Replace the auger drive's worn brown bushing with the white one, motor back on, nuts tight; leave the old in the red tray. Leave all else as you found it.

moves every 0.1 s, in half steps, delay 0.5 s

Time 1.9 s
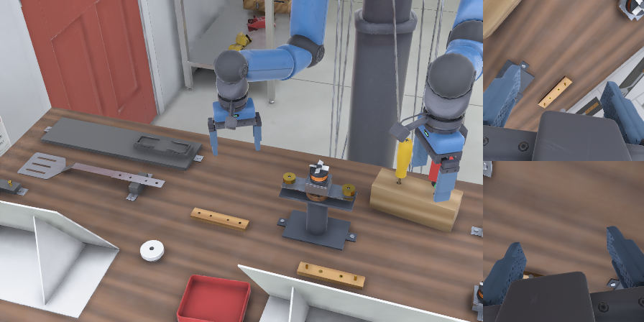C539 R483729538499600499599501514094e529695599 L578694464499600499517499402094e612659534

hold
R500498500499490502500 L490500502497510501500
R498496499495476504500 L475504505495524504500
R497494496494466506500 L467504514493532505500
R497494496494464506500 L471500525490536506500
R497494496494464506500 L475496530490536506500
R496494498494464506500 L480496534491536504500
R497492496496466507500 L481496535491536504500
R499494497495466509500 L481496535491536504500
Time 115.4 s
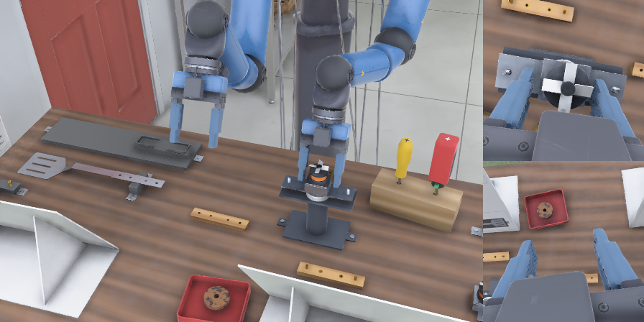C539 R466674474484582446403497524066e490685557 L529715491486590458406501534066e582684577

L528578542527516487500
L520574531523514490500
L514564521521512491500
L509550514516508495500
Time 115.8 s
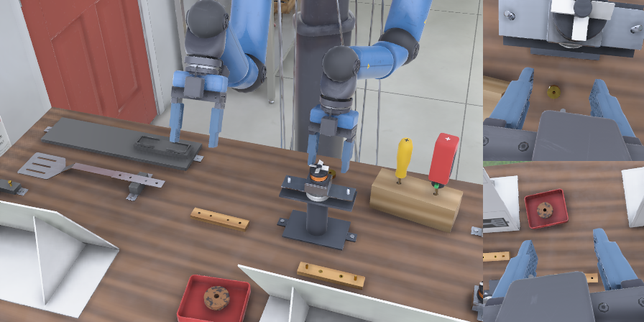C539 R466674474484582446403497524066e490685557 L536719506490596473409503542066e586687583

L503534506511506497500
L503516504
hold
hold
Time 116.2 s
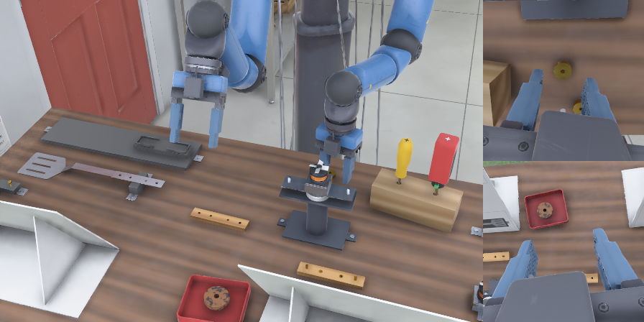C539 R466674474484582446403497524066e490685557 L542735515498600493415502553046e588688584

hold
L498520499
L498540499
L498542499
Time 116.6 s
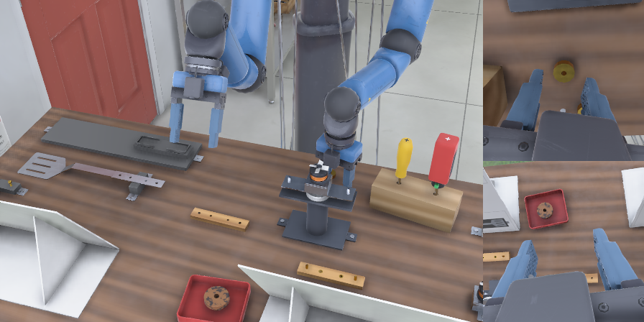C539 R466674474484582446403497524066e490685557 L542741516500600500417500556046e587687582

L498534499
L500520500500500500500
hold
hold
L499498502500500500473
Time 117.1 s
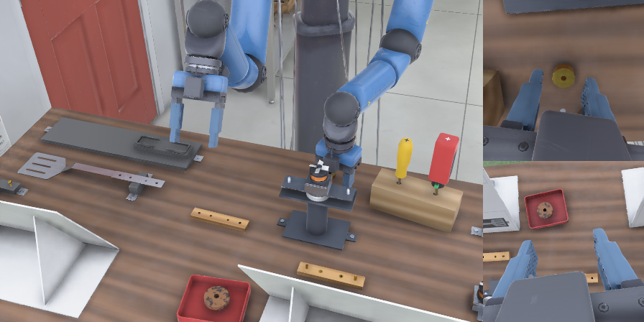C539 R466674474484582446403497524066e490685557 L542746516500600500417500556046e587687582

hold
hold
hold
hold
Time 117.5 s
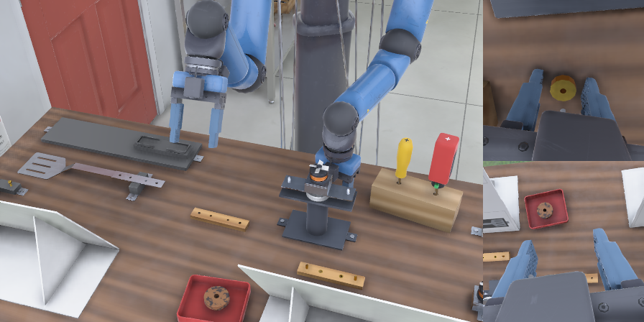C539 R466674474484582446403497524066e490685557 L542751516500600500417500556046e587687582

hold
hold
hold
L500480500
L496458498
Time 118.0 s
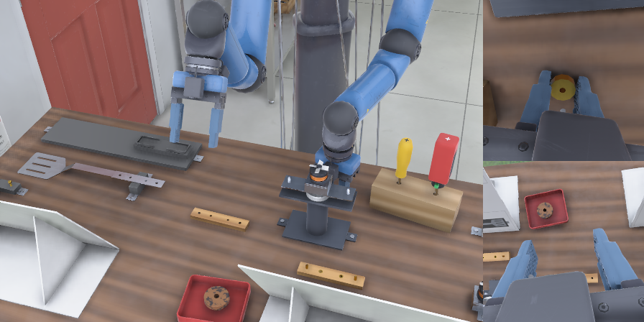C539 R466674474484582446403497524066e490685557 L542750516500600500417500556027e587687582

L480438494497498501500
L463426489496496503500
L450422483496494503500
L443426479498494504500
L438430476498496504500
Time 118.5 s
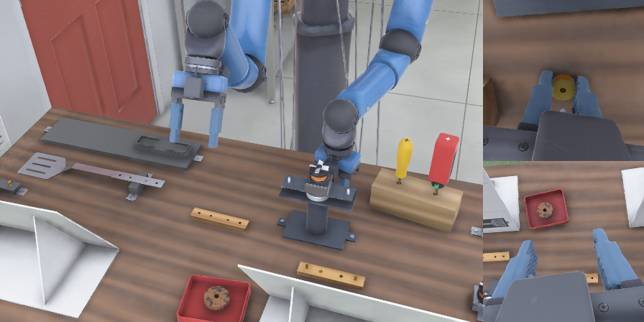C539 R466674474484582446403497524066e490685557 L542747516500600500417500556026e587687582

L438434472499496502500
L437440465503496499500
L442444456504494497500
L453456452
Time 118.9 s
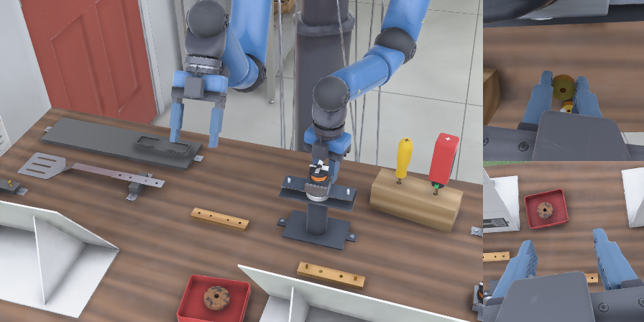C539 R466674474484582446403497524066e490685557 L533732513498600497415500553026e583685579

L466470453503498499500
L481484458503498499500
L493492467501498498500
L499498484
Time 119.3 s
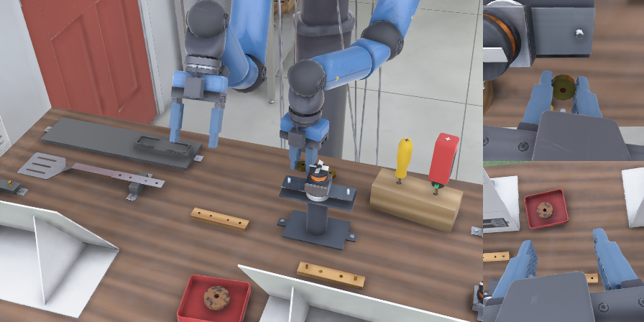C539 R466674474484582446403497524066e490685557 L520718506498600498414499550026e572675570

hold
L502500501
hold
hold
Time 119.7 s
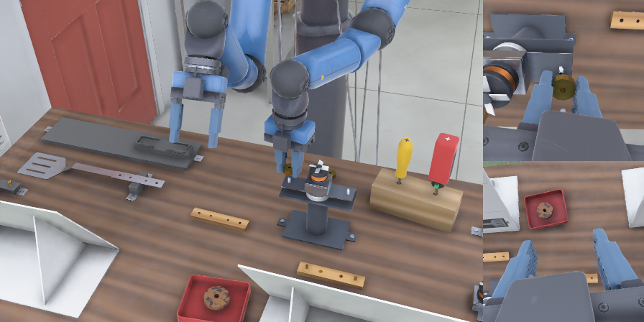C539 R466674474484582446403497524066e490685557 L513713496500600500412500548026e564662559

L500504500
L500508500
L500510500
L500510500
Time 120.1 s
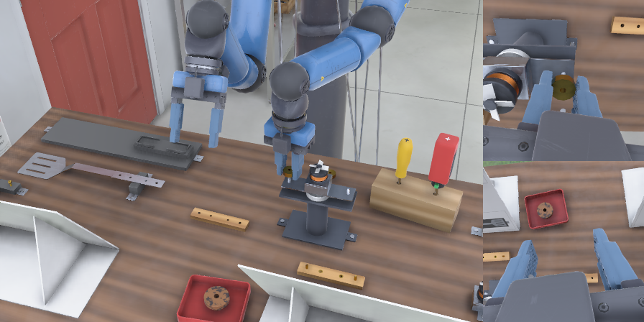C539 R466674474484582446403497524066e490685557 L513712495500600500412500548026e563660557

L499510502
L499510502
L500510500
hold
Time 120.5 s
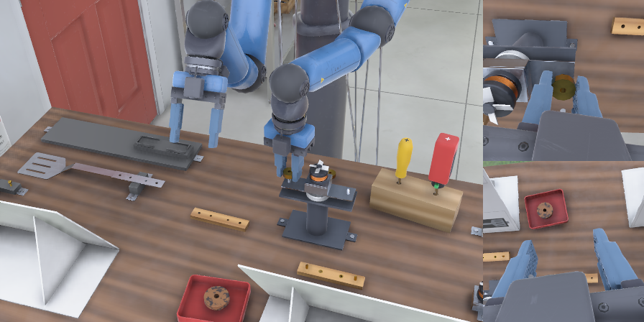C539 R466674474484582446403497524066e490685557 L513714495500600499412500548026e563660557

hold
hold
L500502500500542500500
L500502500500584500500
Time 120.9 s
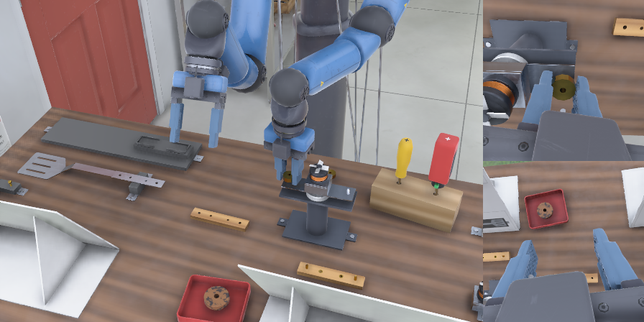C539 R466674474484582446403497524066e490685557 L513716495500600500412500548026e563660557

L500502500500600500500
L500502500500602500500
L500502500500602500500
L500502500500600500500
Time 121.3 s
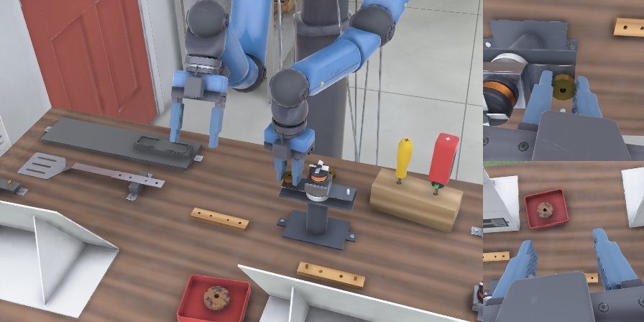C539 R466674474484582446403497524066e490685557 L513716495500600500414500552026e563660557

L500502500500600500500
L500502500500602500500
L500502500500602500500
L500502500500602500500
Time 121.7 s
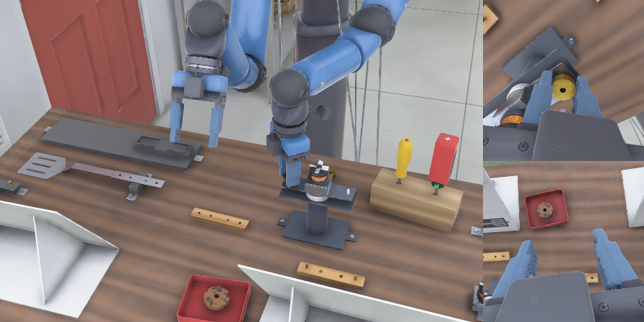C539 R466674474484582446403497524066e490685557 L513716495500600500472500596026e563660557

L500502500498602499500
L500502500498602499500
L500502500500600500500
L500502500500600500500
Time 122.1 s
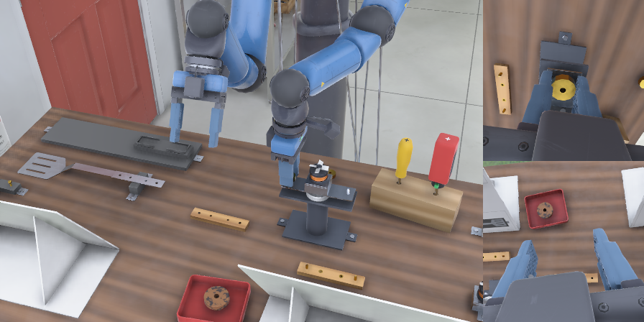C539 R466674474484582446403497524066e490685557 L513716495500600500546500589026e563660557

L498502499500602500500
L498502499500596500510
L498502499500558500509
L498502499500520500500
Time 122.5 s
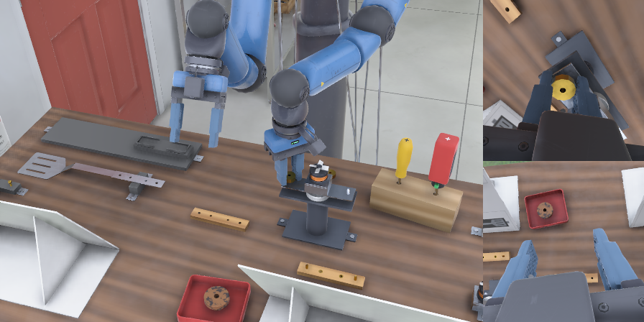C539 R466674474484582446403497524066e490685557 L513716495500600500595500532026e563660557

hold
hold
hold
hold
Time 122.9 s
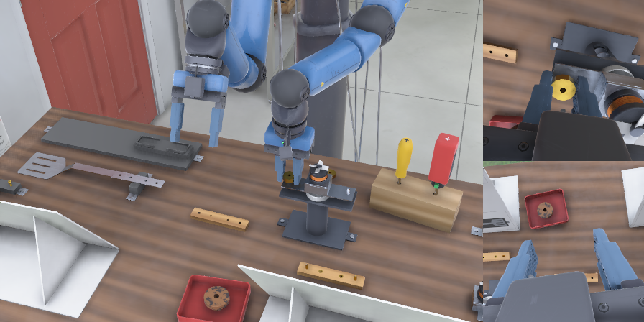C539 R467673474484582446403497524066e490685557 L513716495500600500593500463026e563659557

L500500500
L502500501500492500500
L502498501500454500500
L502498501500414500500
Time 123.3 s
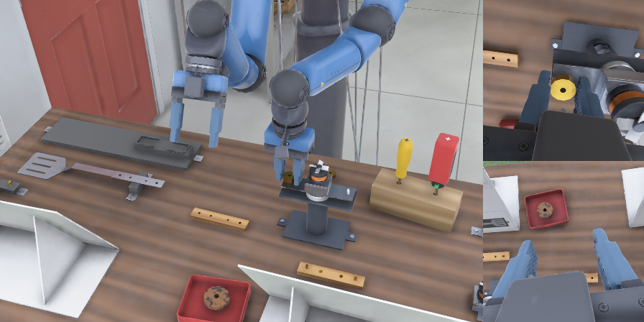C539 R466674474484582446403497524066e490685557 L513717495500600500592500460035e563659557

L500498500500396500500
L500500500500392500500
L500500500500392500500
L500500500500392500500
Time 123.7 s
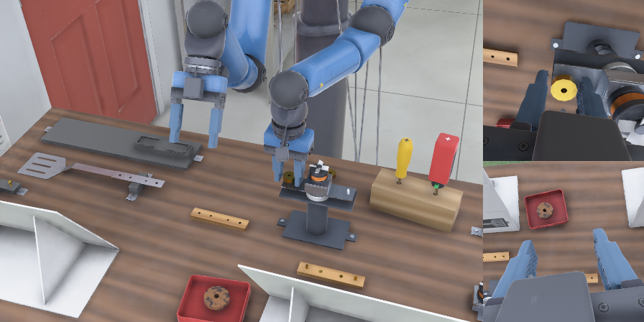C539 R466674474484582446403497524066e490685557 L513717495500600500594500467035e563659557

L500498500500392500500
L499498502500392500500
L499500502500392500500
L502500501500392500500
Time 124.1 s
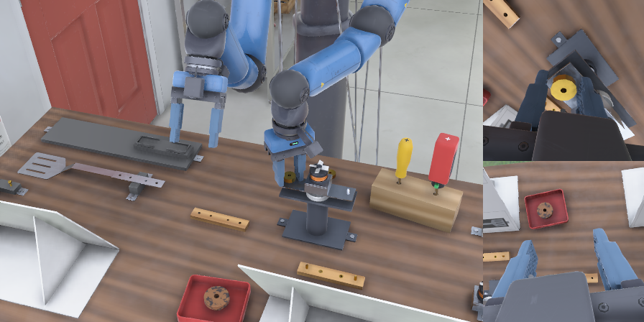C539 R466674474484582446403497524066e490685557 L513717495500600500590500543035e563659557

L502498501500392500500
L500498500500392500500
L500500500500392500500
L500500500500392500500
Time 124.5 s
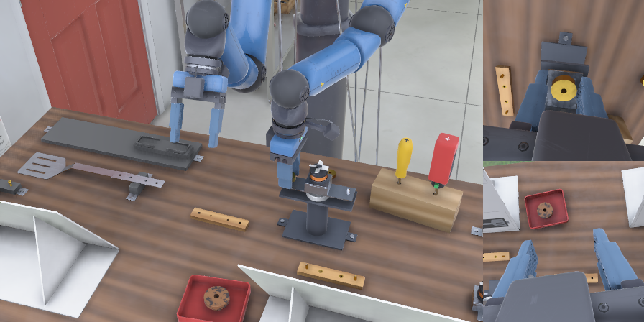C539 R466674474484582446403497524066e490685557 L513717495500600500531500595035e563660557

L500500500502392501500
L500498500500392500500
L502498501500392500500
L499498502500390500500
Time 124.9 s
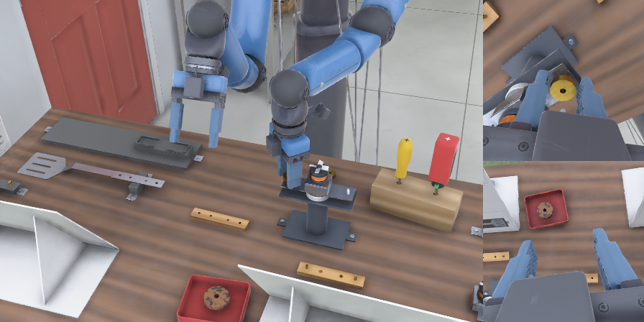C539 R466674474484582446403497524066e490685557 L513716495500600500451500587035e563660557

L500500500500390500500
L500500500500392500500
L502500501500392500500
L500498500500392500500
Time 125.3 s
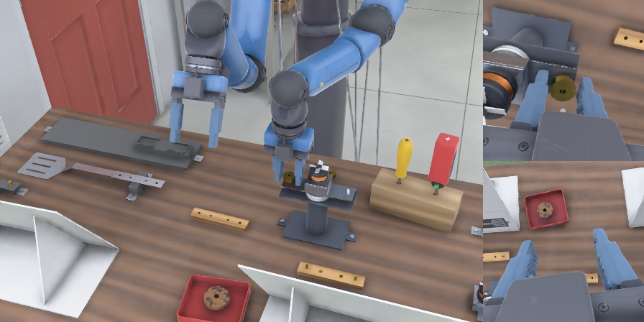C539 R466674474484582446403497524066e490685557 L513716495500600500403500524035e563659557

L500498500499392502500
L500498500499392502500
L501500503500392500500
L499500502500392500500
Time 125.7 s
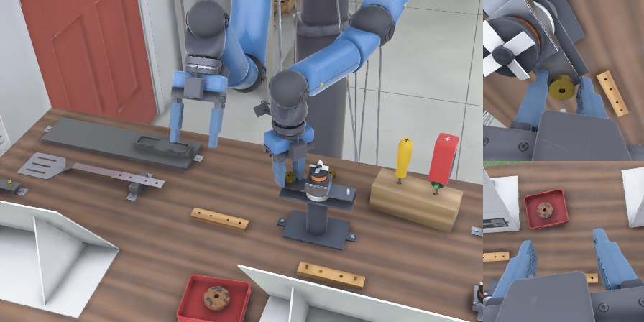C539 R466674474484582446403497524066e490685557 L513716495500600500417500444035e563659557

L500500500500392500500
L500500500500398500500
L500498500500438500500
L500498500500478500500
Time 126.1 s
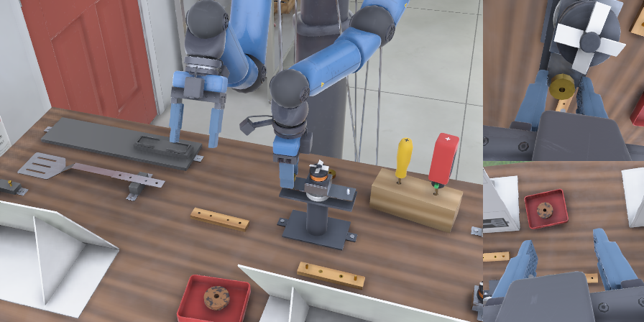C539 R466674474484582446403497524066e490685557 L513716495500600500484500401035e563660557

hold
hold
L501500503500502500484
hold
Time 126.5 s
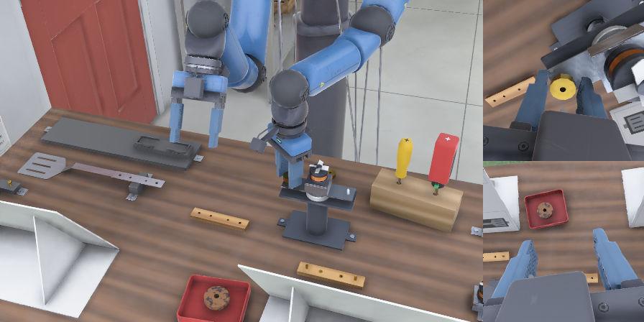C539 R466674474484582446403497524066e490685557 L513716495500600500556500417035e563659557

L500500500
hold
hold
hold
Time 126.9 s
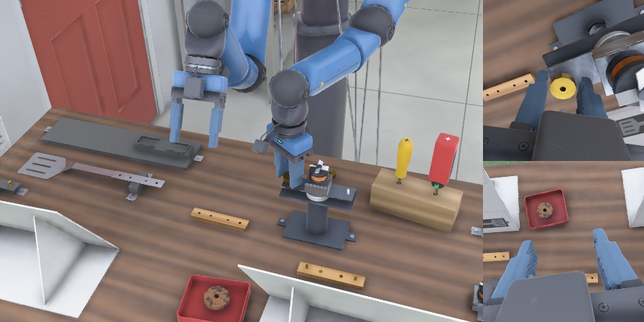C539 R466674474484582446403497524066e490685557 L513716495500600500560500420035e563659557

hold
hold
L502500501500506500500
L502500501500544500492
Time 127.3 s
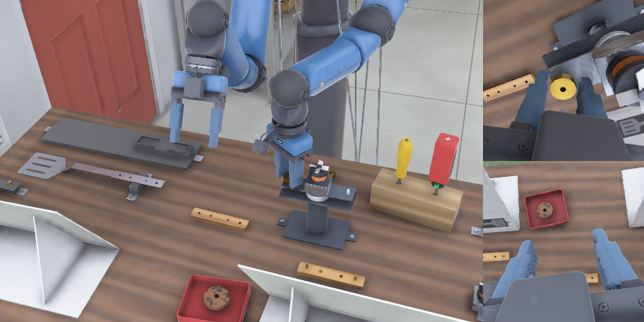C539 R466674474484582446403497524066e490685557 L513716495500600500559500419035e563659557

L500500500500586500500
L500500500500606500500
L500500500500608500500
L500500500500608500500
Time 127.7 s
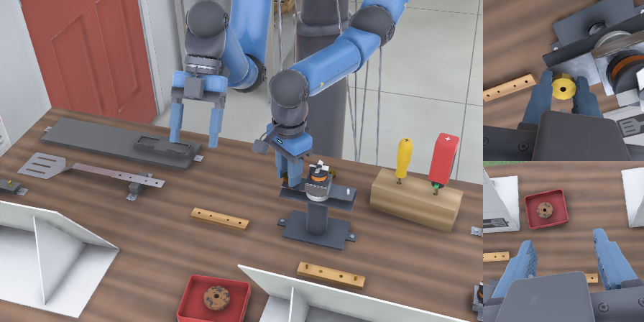C539 R466674474484582446403497524066e490685557 L513716495500600500559500419026e563659557

L500500500500608500500
L501500498500608500500
L501500498500608500500
L501500498500608500500
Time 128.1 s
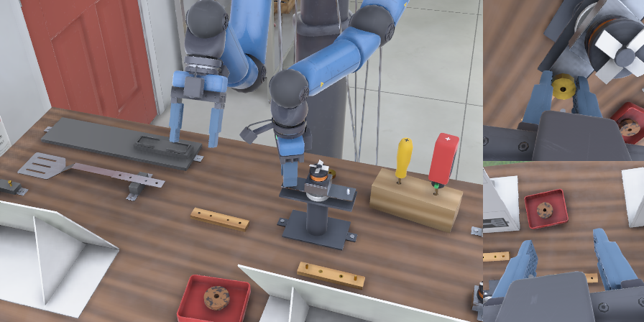C539 R466674474484582446403497524066e490685557 L513716495500600500499500400026e563659557

L501500498500610500500
L501500498500610500500
L499500497500608500500
L499500497500608500500
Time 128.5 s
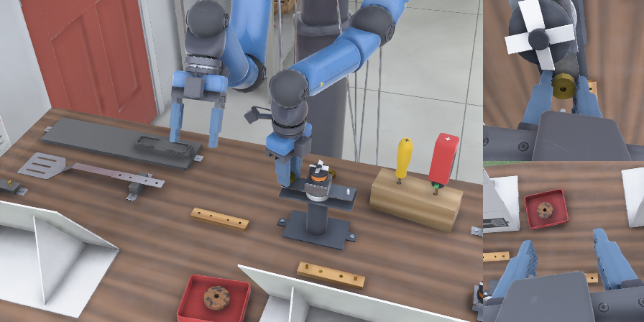C539 R466674474484582446403497524066e490685557 L513716495500600500426500433026e563659557

L499500497500608500500
L499500497500608500500
L498500499500608500500
L498500499500608500500
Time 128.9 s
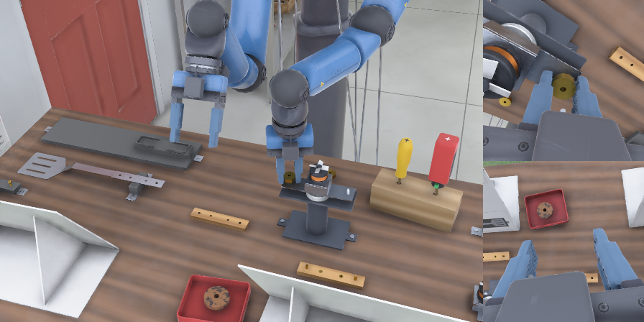C539 R466674474484582446403497524066e490685557 L513716495500600500400500509026e563660557

L498500499500608500500
L498500499500608500500
L498500499500610500500
L497500501500610500500
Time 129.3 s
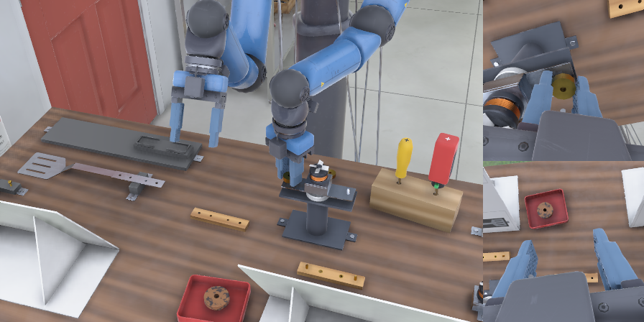C539 R466674474484582446403497524066e490685557 L513716495500600500438500579026e563659557

L497500501500608500500
L497500501500608500500
L497500501500608500500
L497500501500608500500
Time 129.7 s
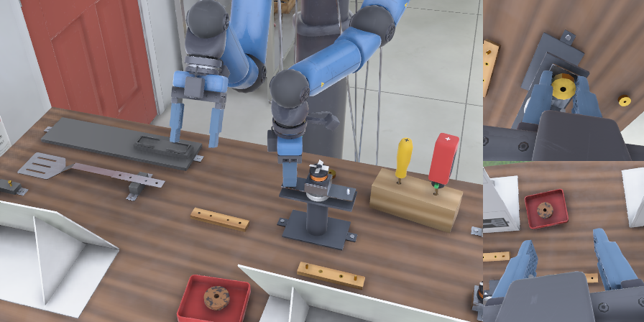C539 R466674474484582446403497524066e490685557 L513716495500600500516500599026e563660557

L499500502500610500500
L499500502500610500500
L499500502500600500510
L499500502500562500509
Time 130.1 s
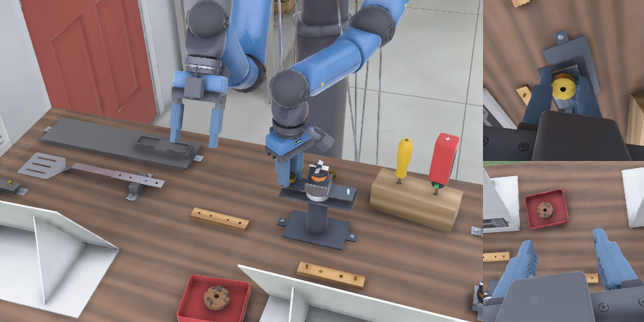C539 R466674474484582446403497524066e490685557 L513716495500600500583500556026e563660557

L499500502500522500500
hold
L500498500500492500500
L500498500500454500500
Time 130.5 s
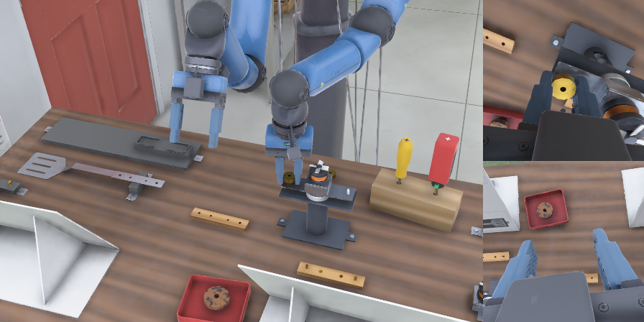C539 R466674474484582446403497524066e490685557 L513717495500600500597500477026e563660557

L500498500500414500500
L502500501500396500500
L502500501500392500500
L500500500500392500500
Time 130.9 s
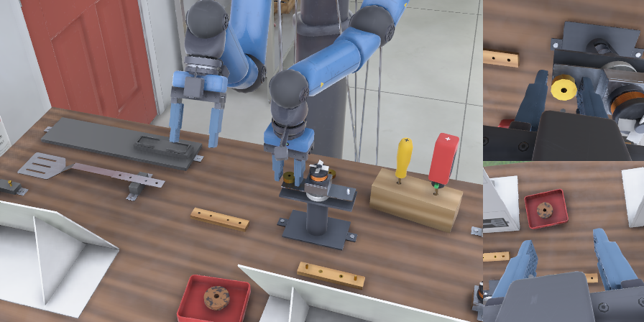C539 R466674474484582446403497524066e490685557 L513717495500600500592500461035e563660557

L500498500500392500500
L500498500500392500500
L500500500500392500500
L500500500500392500500
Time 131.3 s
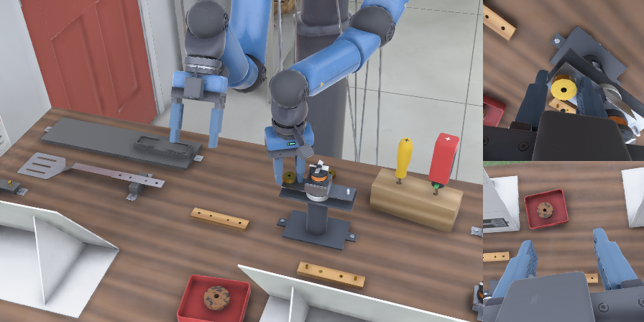C539 R466674474484582446403497524066e490685557 L513717495500600500597500523035e563660557

L502500501500390500500
L502500501500390500500
L500500500500392500500
L500498500500392500500
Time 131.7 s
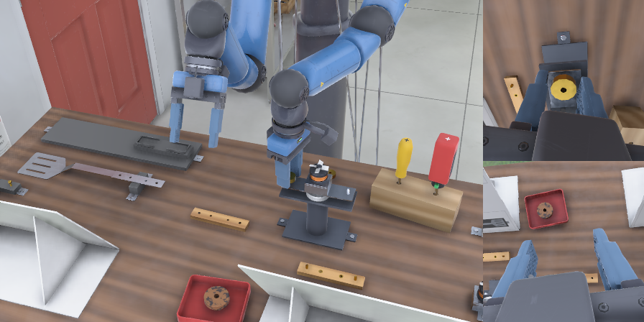C539 R466674474484582446403497524066e490685557 L513716495500600500550500587035e563660557

L499498502500392500500
L499500502500392500500
L500500500500392500500
L500498500499392502500
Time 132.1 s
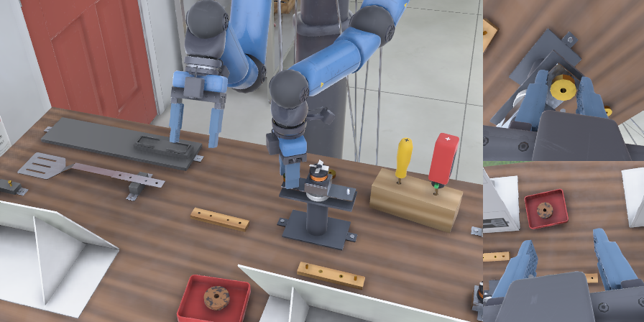C539 R466674474484582446403497524066e490685557 L513717495500600500469500595035e563660557

L502498501499392502500
L502500501500392500500
L500500500500392500500
L500500500500392500500
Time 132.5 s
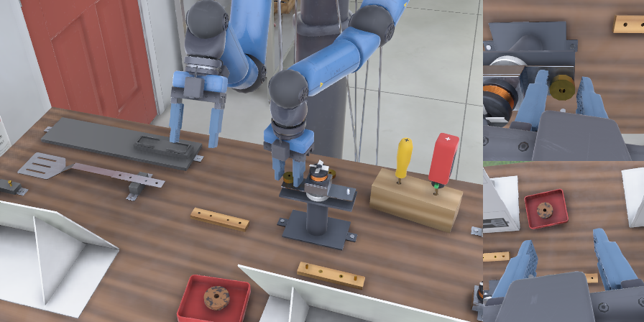C539 R466674474484582446403497524066e490685557 L513717495501600500410500543035e563659557

L500500500500392500500
L500500500500392500500
L499498502499392502500
L499498502499390502500
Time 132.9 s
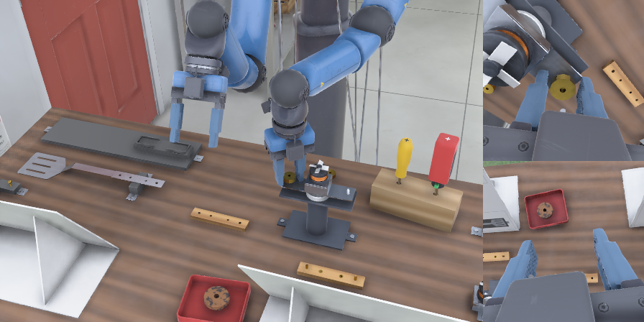C539 R466674474484582446403497524066e490685557 L513716495500600500407500463035e563660557

L502500501500390500500
L500500500500392500500
L500500500500400500500
L500500500500438500500
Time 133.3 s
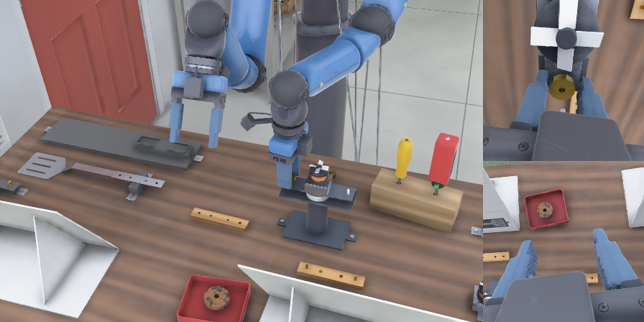C539 R466674474484582446403497524066e490685557 L513717495500600500464500407035e563659557

L500498500500478500500
hold
hold
L502500501500500500484
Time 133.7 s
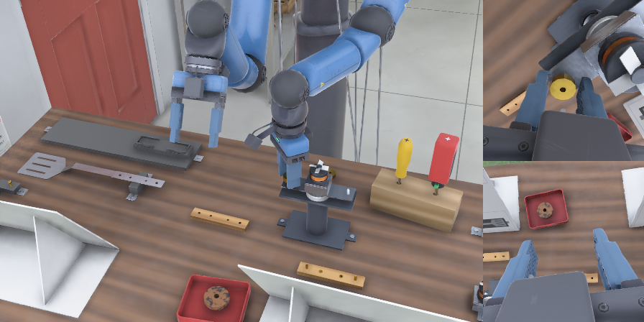C539 R466674474484582446403497524066e490685557 L513717495500600500544500410035e563660557

hold
hold
hold
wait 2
L500500500500508500500
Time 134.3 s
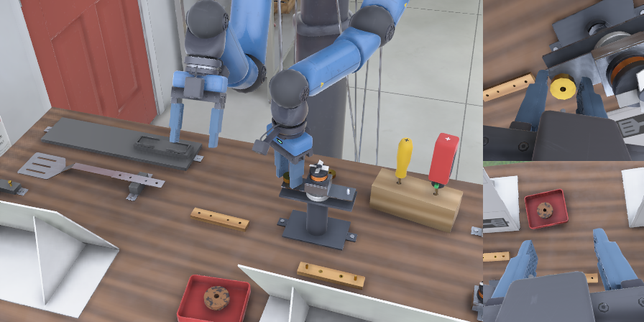C539 R466674474484582446403497524066e490685557 L513716495500600500560500420035e563659557

L500500500500546500492
L500500500500588500500
L500500500500606500500
L500500500500608500500
